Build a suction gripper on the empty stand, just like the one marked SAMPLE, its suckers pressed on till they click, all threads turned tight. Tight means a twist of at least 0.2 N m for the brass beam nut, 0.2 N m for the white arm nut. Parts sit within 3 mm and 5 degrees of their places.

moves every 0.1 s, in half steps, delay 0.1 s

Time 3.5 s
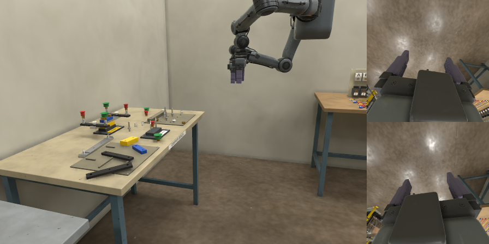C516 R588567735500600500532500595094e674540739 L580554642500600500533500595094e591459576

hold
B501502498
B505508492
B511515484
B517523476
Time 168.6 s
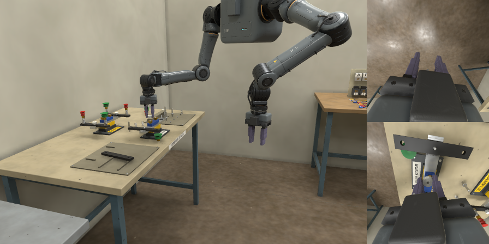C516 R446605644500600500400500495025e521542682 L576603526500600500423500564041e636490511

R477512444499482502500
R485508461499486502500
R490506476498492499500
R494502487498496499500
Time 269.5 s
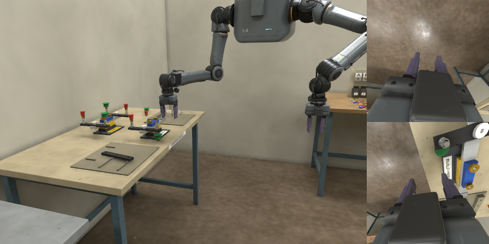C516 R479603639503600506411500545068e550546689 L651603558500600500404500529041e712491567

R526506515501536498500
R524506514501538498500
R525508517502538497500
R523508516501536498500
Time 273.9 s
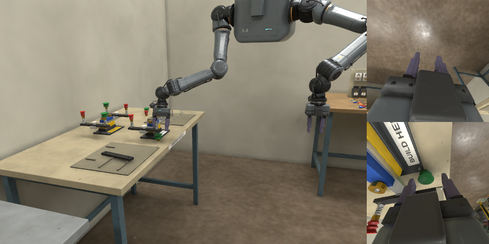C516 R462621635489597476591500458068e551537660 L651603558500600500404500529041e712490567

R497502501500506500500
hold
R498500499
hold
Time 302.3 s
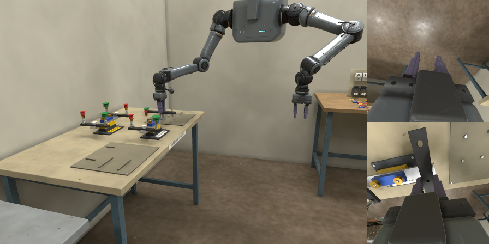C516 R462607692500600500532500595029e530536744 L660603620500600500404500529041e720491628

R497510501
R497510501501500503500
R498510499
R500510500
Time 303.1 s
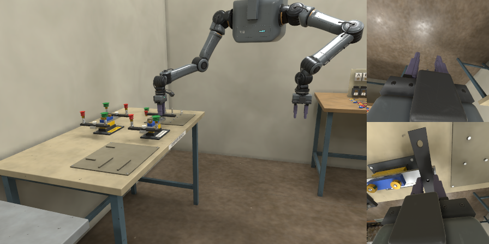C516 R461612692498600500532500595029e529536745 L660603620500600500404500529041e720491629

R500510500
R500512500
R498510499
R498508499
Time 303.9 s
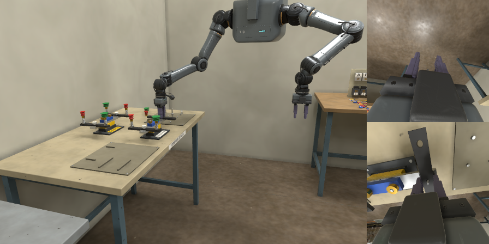C516 R461617691498600500532501595029e527535744 L660603620500600500404500529041e720491629

hold
R500502500500498500512
hold
R500502500500500500500
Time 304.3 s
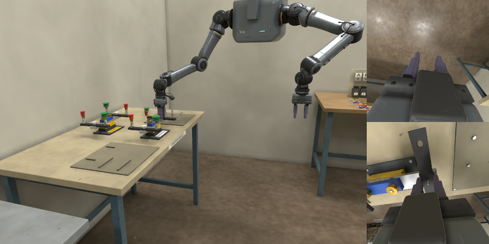C516 R461617691499600500532500595029e527535744 L659603620500600500404500529041e720491629

hold
hold
hold
R499492502
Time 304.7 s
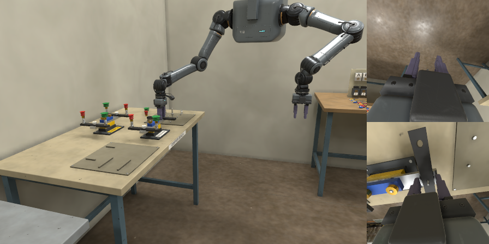C516 R461617691499600500532500595041e527535744 L659603620500600500404500529041e720491628

R501472503
R497458515
R490460547500500500503
R485472577
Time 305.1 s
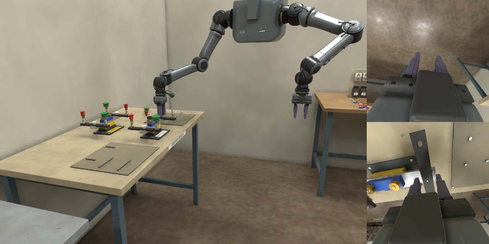C516 R461610694498600500532501595041e531537747 L660603620500600500404500529041e720491628

R483488594
R480504598
R479516599501500498500e495502543
R480522598e492498545
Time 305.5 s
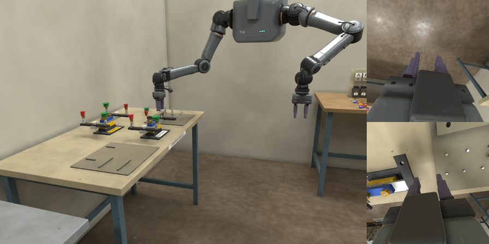C516 R456610717499600500532500595044e533539755 L660603620500600500404500529041e720491628

R480522598e493498546
R482524596
R481522593
R482520584
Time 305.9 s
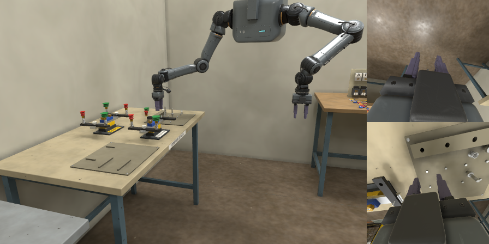C516 R453614736499600500532500595044e531538765 L660603620500600500404500529041e720491628

R488518569
R490514554
R493510536
R494504523
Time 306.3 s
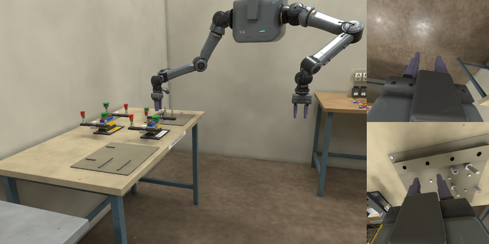C516 R450618750499600500532500595044e529537771 L660603620500600500404500529041e720491628

hold
hold
R500500500
hold
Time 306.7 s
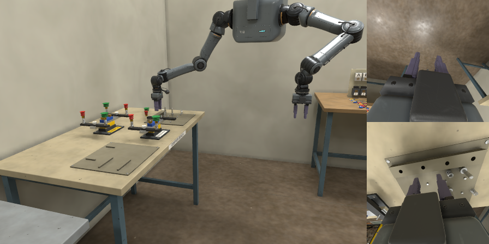C516 R450618752499600500532500595044e529537772 L659603620500600500404500529041e720491629

R500500500 B501498500
B502491501
B503484501
B503485501
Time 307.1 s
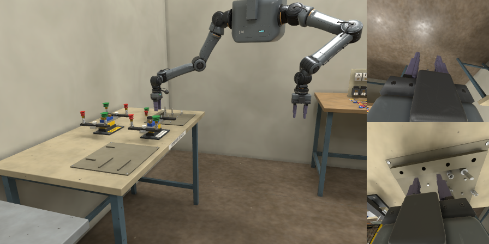C516 R447618753499600500531500595044e526537773 L657603621500600500404500529041e717491630

hold
hold
hold
hold
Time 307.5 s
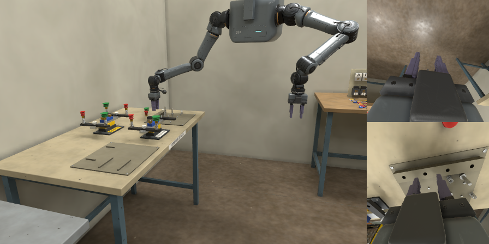C516 R445618753499600500531500595044e524537773 L655603622500600500404500529041e716491631

hold
hold
hold
hold
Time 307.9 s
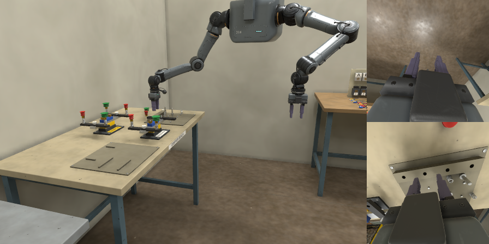C516 R445618754499600500531500595044e524537773 L655603622500600500404500529041e716491631

R501502513
R505502528
R509504552
R513508571
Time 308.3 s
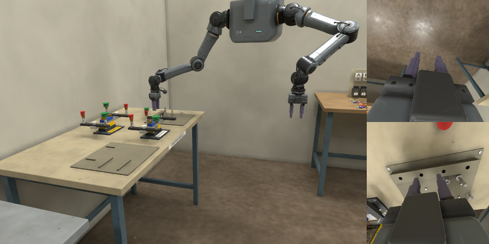C516 R446618760499600500531500595044e526537776 L655603622500600500404500529041e716491631

R514510587
R515510592
R516510595
R518510596
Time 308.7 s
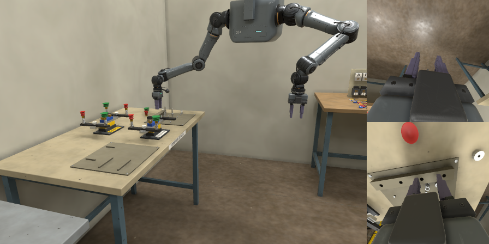C516 R450621779499600500531500595044e529536785 L655603622500600500404500529041e716491631

R518510596
R517510593501502498500
R515510589
R514510584
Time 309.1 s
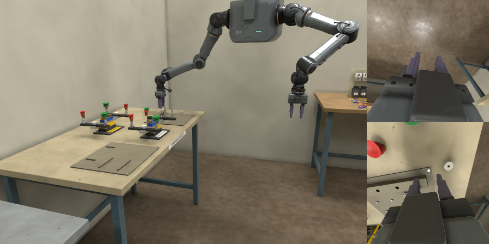C516 R454623800500600500532500595044e530533795 L655603622500600500404500529041e716491631

R512512568500500500500
R510516550
R504520527
R502520511
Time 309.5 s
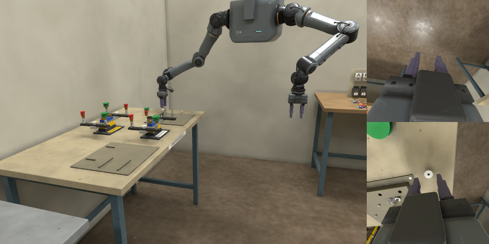C516 R456626811500600500532500595044e529530799 L655603622500600500404500529041e716491631

hold
R500502500
hold
hold
hold
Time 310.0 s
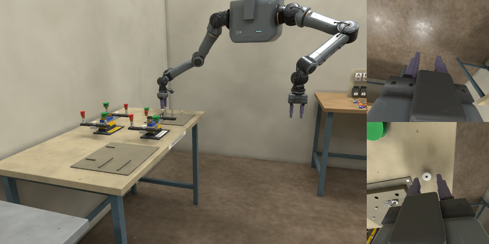C516 R456628812500600500532500595044e528530799 L655603622500600500404500529041e716491631

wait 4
R497518498498500499500
R493534496
R493532496
R498524499
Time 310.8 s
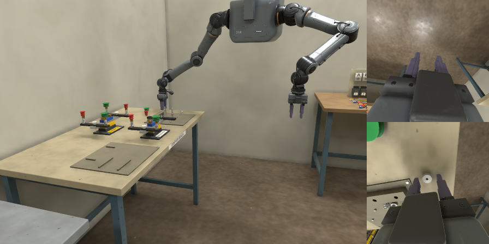C516 R455632811500600499532500595044e523528797 L655603622500600500404500529041e716491631

hold
hold
hold
R500502500500500500468
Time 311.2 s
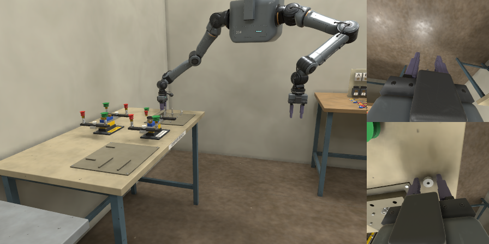C516 R455635811500600500532500595044e523528796 L655603622500600500404500529041e716491631

hold
hold
hold
hold
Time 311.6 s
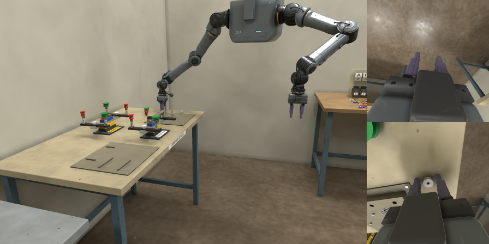C516 R455635811500600500532500595027e522528796 L655603622500600500404500529041e716491631

hold
hold
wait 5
R499478497
R499456490500498500500
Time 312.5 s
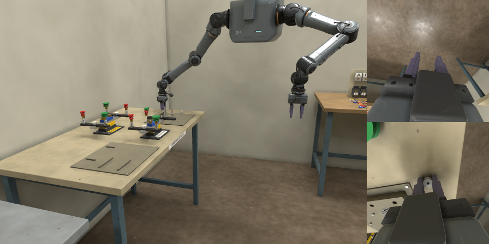C516 R455631810500600500532500595024e524529797 L655603622500600500404500529041e716491631

R503446466500488500500
R506446437500480500500
R506448415498474499500
R506450408498472499500
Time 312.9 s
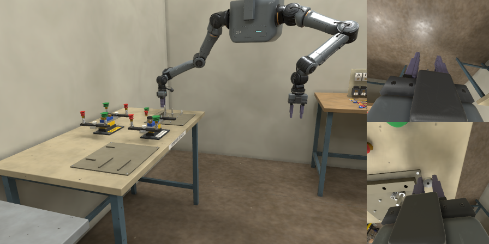C516 R456621799500600500519500598024e532533796 L655603622500600500404500529041e716491631

R504454404498470499500
R506462401499470497500
R506470398501470498500
R507478396500470500500
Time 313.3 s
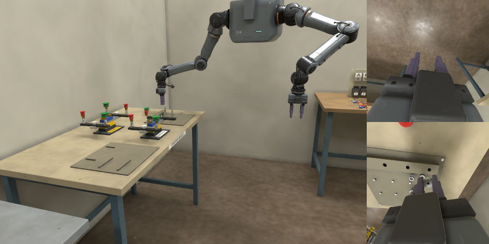C516 R457612777500600500497500600024e533537787 L655603622500600500404500529041e716491631

R508488395498470499500
R506494394498472499500
R506494394500472500500e502514439
R507494396500472500500e515516428
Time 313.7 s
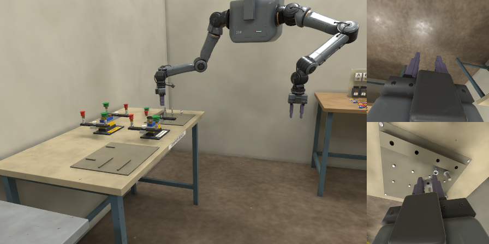C516 R458610754500600500475500597024e532540776 L655603622500600500404500529041e716491631

R508496395498472499500e509510436
R508496395500472500500
R507494396500472500500
R507494396499470502500
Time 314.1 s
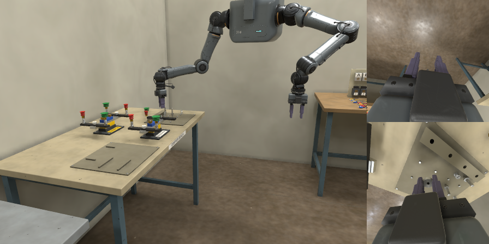C516 R459609731501600500455500589024e531540764 L655603622500600500404500529041e716491631

R507494396499472502500
R506496398500472500500
R507496399498472499500
R506494405498474499500
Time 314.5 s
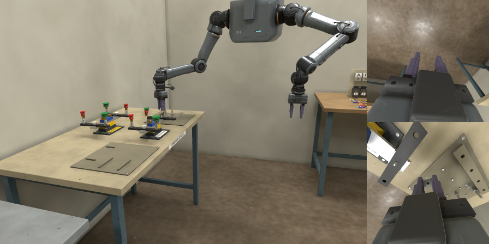C516 R460608708500600500436500577024e525538755 L655603622500600500404500529041e716491631

R506496420500478500500
R505496436499482502500
R503496456499488502500
R503498471500492500500
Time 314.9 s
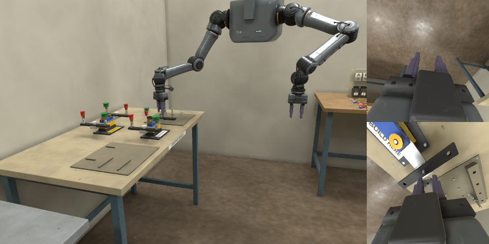C516 R461607693500600500426500567024e521534749 L655603622500600500404500529041e716491631

R500500486
hold
hold
hold
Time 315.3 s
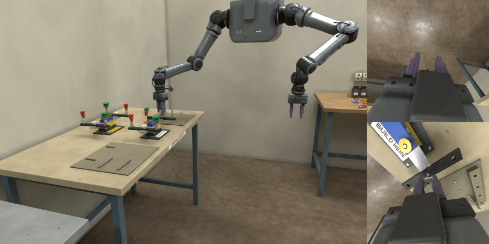C516 R461607692500600500425500566024e520533747 L655603622500600500404500529041e716491631

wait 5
R501502498
R499506497
R498510499
R497510501
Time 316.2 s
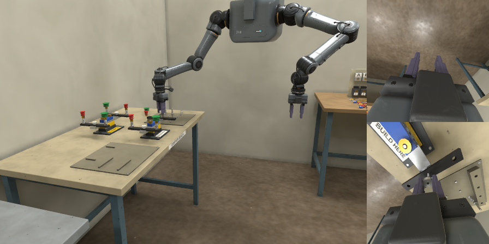C516 R461609692500600500425500566024e520533747 L655603622500600500404500529041e716491631

R498512499
R498510499
R500510500
R500510500
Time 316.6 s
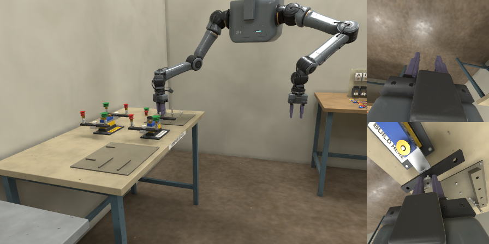C516 R461611691500600500425500566024e519533748 L655603622500600500404500529041e716491631

R500510500
R500510500
R500510500
R500510500
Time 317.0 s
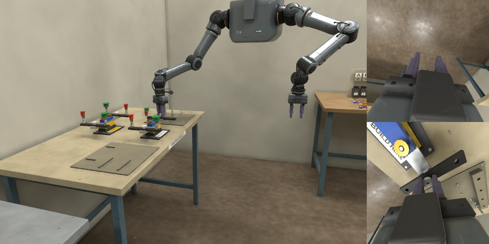C516 R461613691500600500425500566024e518532748 L655603622500600500404500529041e716491631

R500508500
R500506500
hold
hold
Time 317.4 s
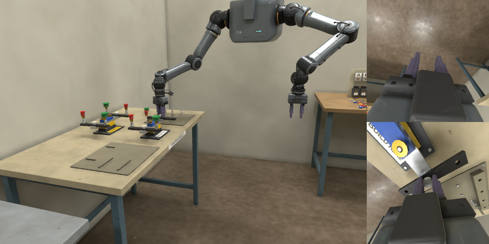C516 R461614692500600500425500566024e518532748 L655603622500600500404500529041e716490631

R503502499500516500500
R503502499500536500500
R503502499500564500500
R503502499500590500500
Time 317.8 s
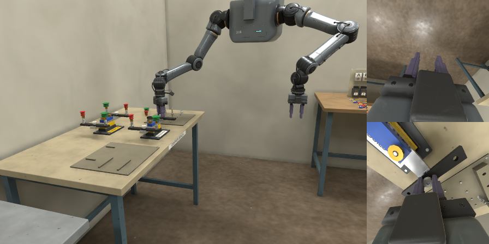C516 R461614692500600500446500584024e521534747 L655603622500600500404500529041e716491631

R503502499500602500500
R503502499501604498500
R504502498501604498500
R504502498500604500500
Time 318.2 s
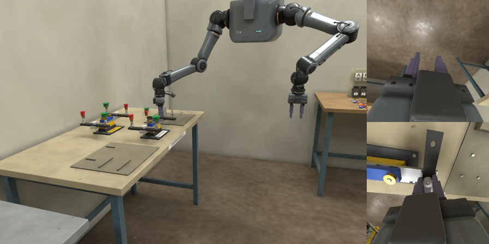C516 R461614692500600500520500598024e528537745 L655603622500600500404500529041e716491631

R504502498500604500500
R504502498500604500500
R502502497500604500500
R502502497500600500500
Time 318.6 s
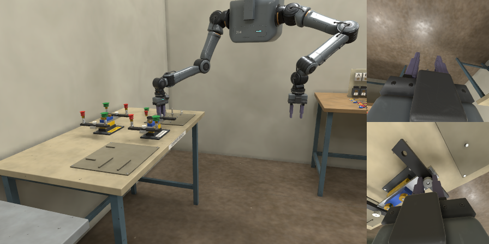C516 R461614692500600500583499555024e533539742 L655603622500600500404500529041e716491631

R502502497500578500500
R502502497500552500511
R502502497500528500500e500502500
hold
